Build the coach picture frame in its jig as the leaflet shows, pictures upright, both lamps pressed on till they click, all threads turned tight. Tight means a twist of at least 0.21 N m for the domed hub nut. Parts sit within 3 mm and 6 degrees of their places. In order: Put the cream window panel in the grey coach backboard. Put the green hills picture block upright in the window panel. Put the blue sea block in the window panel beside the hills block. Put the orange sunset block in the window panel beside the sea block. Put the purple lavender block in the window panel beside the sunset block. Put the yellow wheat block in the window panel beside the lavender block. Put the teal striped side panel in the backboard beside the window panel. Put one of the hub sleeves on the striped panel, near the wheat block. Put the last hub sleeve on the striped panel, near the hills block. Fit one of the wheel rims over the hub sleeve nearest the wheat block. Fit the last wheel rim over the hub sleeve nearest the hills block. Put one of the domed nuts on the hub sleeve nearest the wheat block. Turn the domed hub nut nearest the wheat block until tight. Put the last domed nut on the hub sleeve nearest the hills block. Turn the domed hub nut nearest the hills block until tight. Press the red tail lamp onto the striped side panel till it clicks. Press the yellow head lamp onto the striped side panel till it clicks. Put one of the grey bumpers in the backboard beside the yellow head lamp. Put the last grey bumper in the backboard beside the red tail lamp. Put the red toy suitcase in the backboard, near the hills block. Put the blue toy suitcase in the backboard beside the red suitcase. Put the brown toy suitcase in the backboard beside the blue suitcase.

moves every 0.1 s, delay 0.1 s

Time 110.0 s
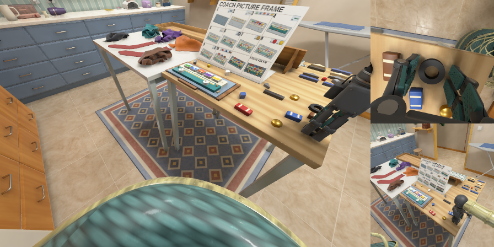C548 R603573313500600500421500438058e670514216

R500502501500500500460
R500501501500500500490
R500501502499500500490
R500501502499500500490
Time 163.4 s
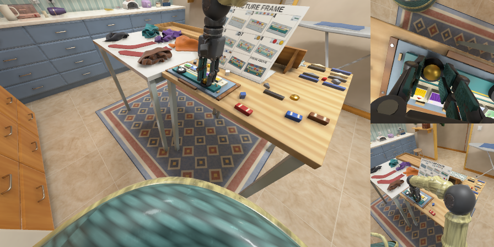C548 R522564375500600500427500568038e583466283

R501501501
R501494500
R504488500500498500500
R515487498500491500500
R529491496500482500504e534501484
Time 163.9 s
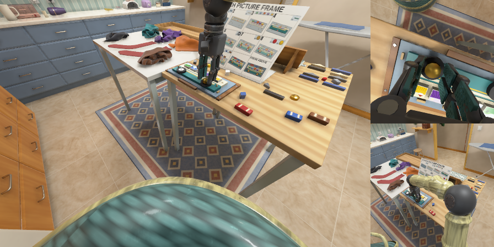C548 R525560375500600500423500564038e586465281

R543496494500473500500e550508483
R552500492499466500500e558513481
R556502491499462500500e561517479
R559502491500461500500e561520477
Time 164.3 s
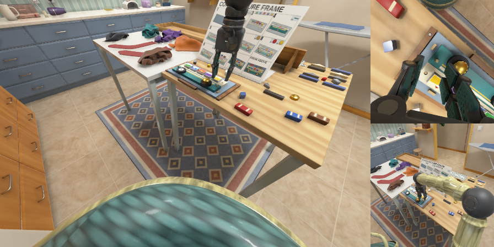C548 R543558372500600500404500529042e610473276

R560502490500460500500e559523474
R560502490499460500500e556526473
R559502490499460499500e552527473
R559502491500460499500e548528472
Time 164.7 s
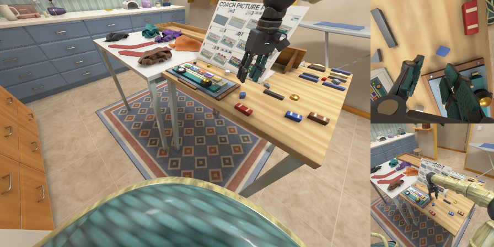C548 R572558367500600500407500463042e635486268

R558502491500461500500e543528471
R556502491499462500500e538527471
R550502492499466499500e531523474
R542501494500471499500e524518477
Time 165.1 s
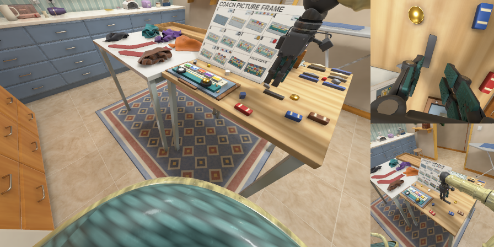C548 R593559363499600500436500423042e652499259

R532501496500478499500e517513480
R523502497500484499500e512509484
R512504499499492500500
R503504501
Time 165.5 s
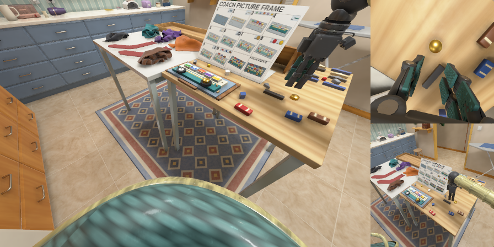C548 R606559361500600500462500407042e658504255

hold
R499502501500500499500
R500502501
hold
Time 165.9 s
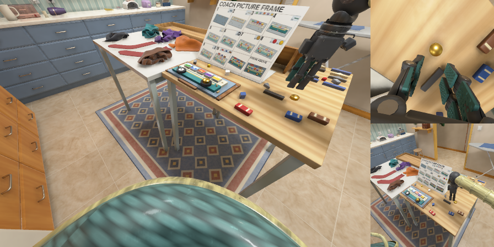C548 R606559361500600500462500407042e658504255

R501502501
R506504499
R512508497
R518514494
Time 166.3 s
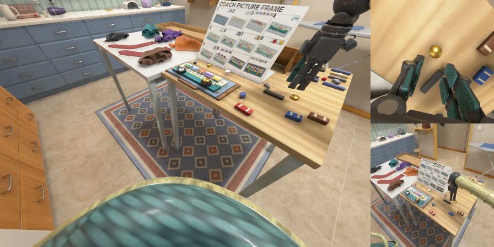C548 R609561360500600500462500407042e659505254

R519520493
R513523496
R506524500e509509491
R501520501
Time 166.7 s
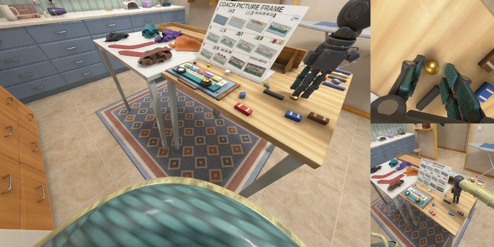C548 R614571358500600500462500407042e663510251

R500515501500500500460
R500508501500500500460
R500503501500500500463
hold
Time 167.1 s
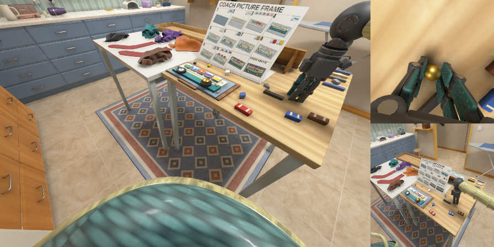C548 R614573358500600500462500407028e664511251

hold
hold
R500494501
R500485501500499500500
R500475501500496500500
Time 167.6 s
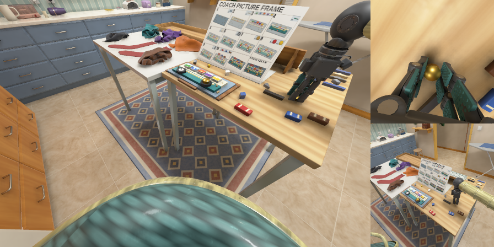C548 R614570358500600500463500407027e663510251

R497471502500491500500e496491493
R483473508500484500500e492490503
R468479515500477500500e487488516
R453489521499473500500e483487526
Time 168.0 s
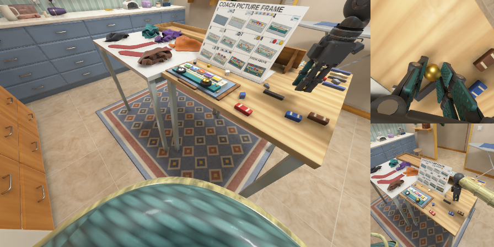C548 R608558361500600501485501401027e659506255

R445497523499472500500e480489533
R442502525500471500500e478492535
R442502525500471501500e477493535
R442502524500471501500e475494535
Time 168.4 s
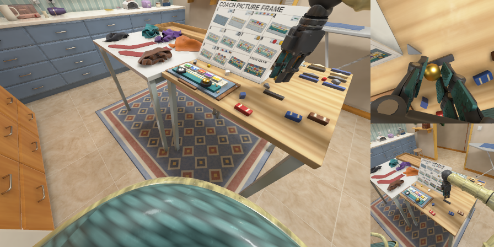C548 R586557369501600500522499403027e649504273

R442502524500471501500e474496536
R442502525501471501500e472497536
R443502525501471501500e469498536
R442502524500471501500e467499536
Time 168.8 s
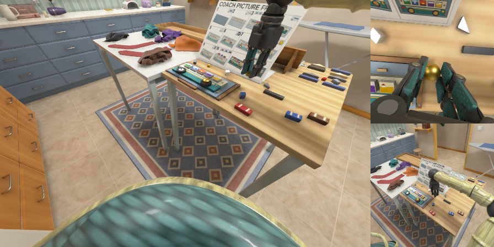C548 R561557379500600500561500421027e636504291

R442502525500471500500e464500536
R443502525501471500500e463501535
R443502524501471501500e461503533
R443502524500471501500e459504532
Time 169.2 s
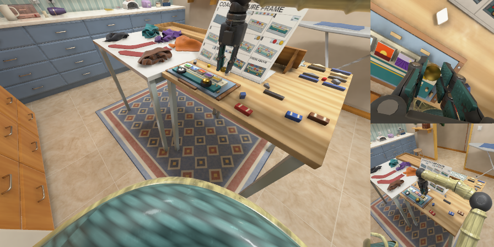C548 R533557390500600500592500460027e619507308

R442502525500471500500e456505531
R444502524501472500500e455505528
R446502523501473501500e456505524
R453503521500476501500e459504520
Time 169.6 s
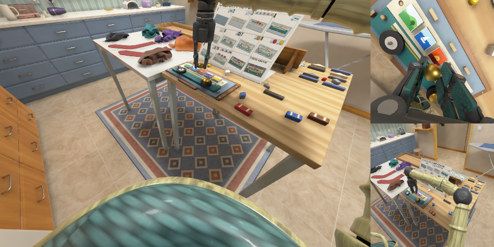C548 R509557400500600500600500501027e598511323

R461503517500480500500e465503515
R472507513501488500500
R482509510501495501500
R491509505
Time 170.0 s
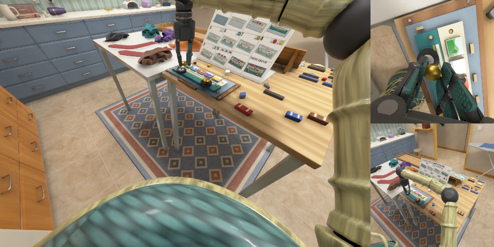C548 R496559404500600500598500521027e586515329

R497507502500499500500
hold
R501502501500500500500
hold
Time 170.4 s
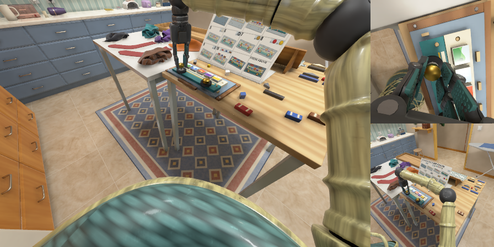C548 R494561405500600500597500522027e585516329

hold
R500502501
R500503501
R500505501
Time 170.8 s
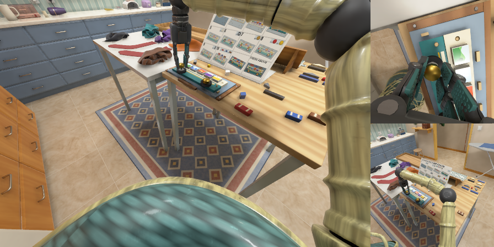C548 R494561405500600500598500522027e586516329

R500505501
R500505501
R500506501
R500506501
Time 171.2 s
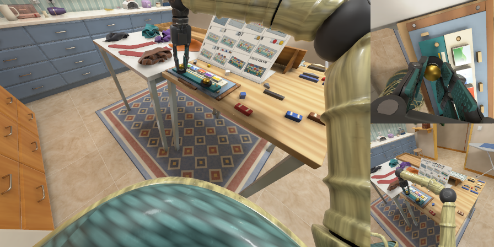C548 R494563405500600500598500522027e586516329

R501505501
hold
hold
R500503501500522500500e500489494
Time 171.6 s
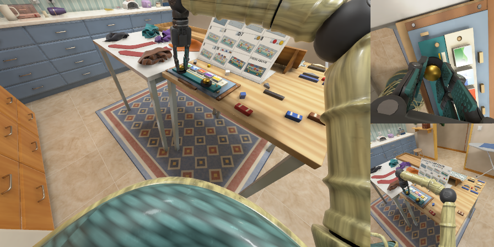C548 R495563405500600500598500522027e586516329

R500503501500544500500
R500503501500553500500e495477488
R500503501500555500500
R500503501500556500500e492475487
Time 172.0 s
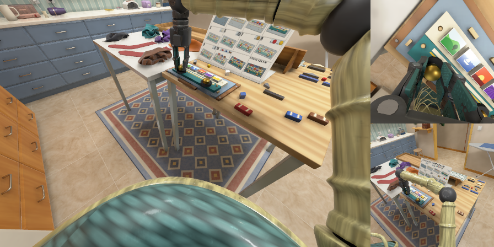C548 R494563405500600500588500452027e584510326

R500503501500556499500
R500503501500555499500e489474485
R500503501500555499500
R500503501499556500500e486473484
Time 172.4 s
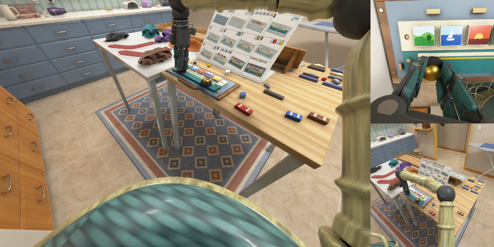C548 R494563405500600500524500403027e579501322

R500503501500556499500
R500503501499556499500e482473483
R500503502499557499500
R500503502500558499500e479474481
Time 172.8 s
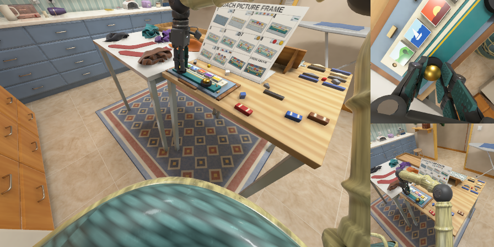C548 R494563405500600500443500418027e572492317

R500503501500558499500
R501503502500559500500
R500503501500559499500e471474478
R501503502500558499500
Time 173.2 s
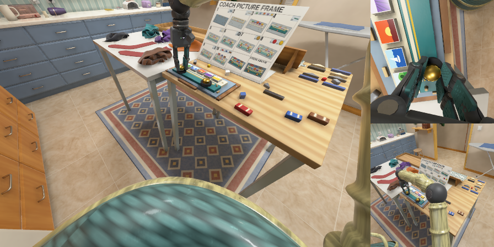C548 R494563405500600500400500502027e562484311

R501503502500558499500
R501503502500548499500
R501503502500525499500e486488487
hold
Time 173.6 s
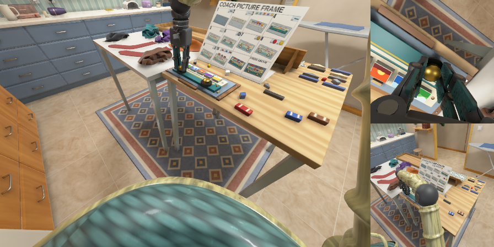C548 R495564405500600500415500553027e552479306

hold
R501503502500500500510
hold
hold
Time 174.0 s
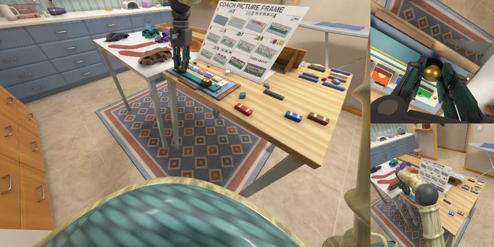C548 R495564405499600500416499554038e552480306

hold
R499501500500496499500
R500501501500478500500
R500502501499457500500
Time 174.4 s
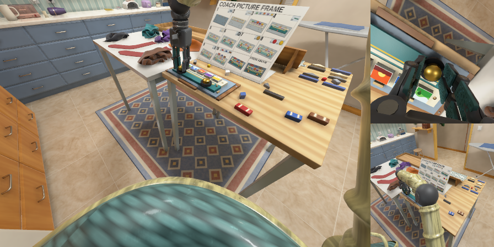C548 R494564405500600500409500542037e554480307

R502502502499445500500
R500502501500443500500e530510508
R500501501500443501500
R501502501500443501500
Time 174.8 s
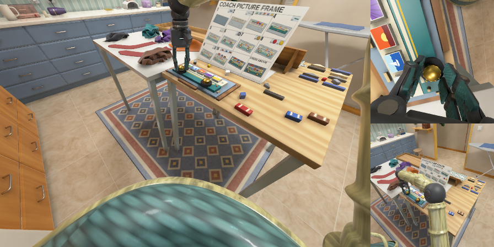C548 R494564405500600500408500461037e566487313

R500502501500443500500e523513508
R499502500500442500500
R501502502500443500500
R501502502500443500500e518514508
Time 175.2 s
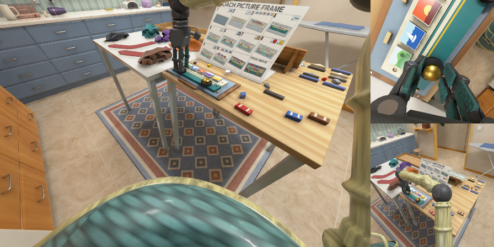C548 R495564405500600500469500405037e575495318

R500501501499443500500
R500502501499443500500e516516508
R499502501500444500500
R500502501500445501500
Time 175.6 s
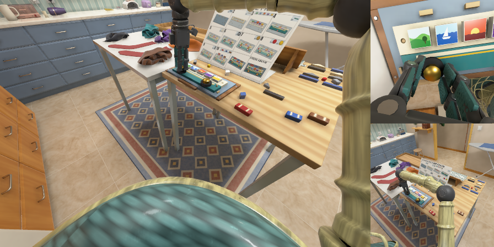C548 R494564405500600500559500420037e581505324

R500502501500445501500e512514505
R500502501500445500500
R500503501500446500500e508514506
R500501501500446500500
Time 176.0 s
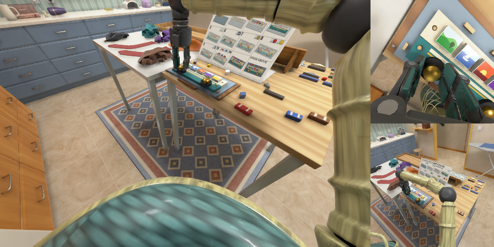C548 R494563405500600500598500478037e585513328

R501502501500445500500e507513505
R500502501500445500500
R500503501499458500462e504508503
R500502501499480500500
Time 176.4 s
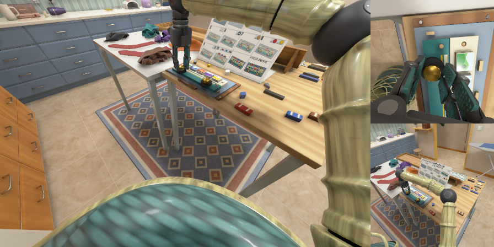C548 R495564405500600500586500550035e587520331

R500502501500495500500
hold
R500502501500512500500
R500502501500533500500e498484493
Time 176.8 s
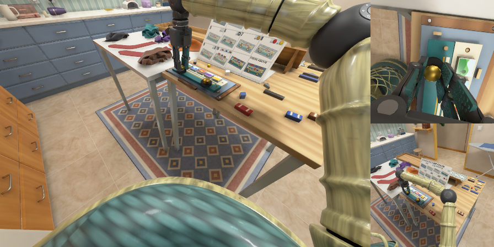C548 R494564405500600500587500549028e587520331

R500502501500548500500
R500502501500553500500e495477489
R500502501500554499500
R500502501500555500500e493476489
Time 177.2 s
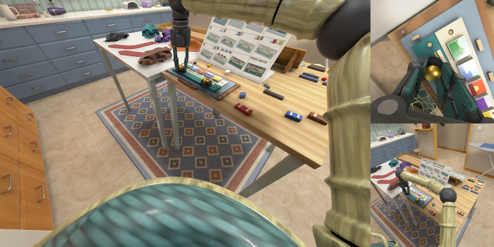C548 R494564405500600500594500466028e585512328

R500502501500555500500
R500502501499555500500e491474486
R500502501500555499500
R500502501500555499500e489474485
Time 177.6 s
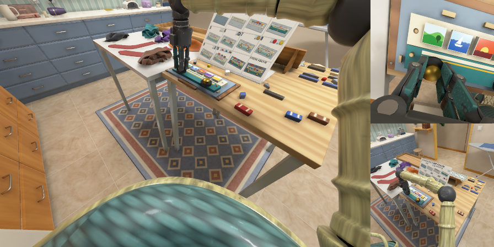C548 R494564405500600500539500408028e581504324

R500502501500555499500
R500502501499556500500
R500502501500557500500e484473483
R500502501500557499500
